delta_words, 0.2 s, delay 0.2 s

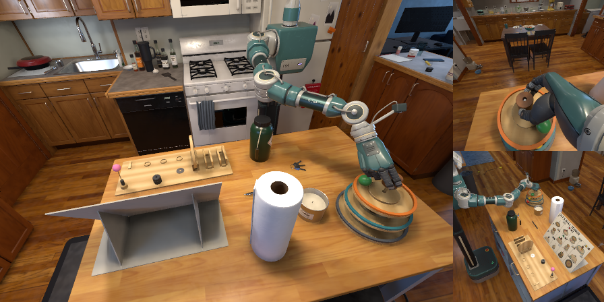R 477 476 423, 58 79 -18, -29 0 -96, 35, tips 16 20 124, 24 71 125, 6 69 125, -10 43 56, -22 42 51. Base. Camera 667, -2 64 77, 100 4 0

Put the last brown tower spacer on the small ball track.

R down 35 tipaway 0 close 15t501522494i499488497m500490497r500500500l501500500 B500500500
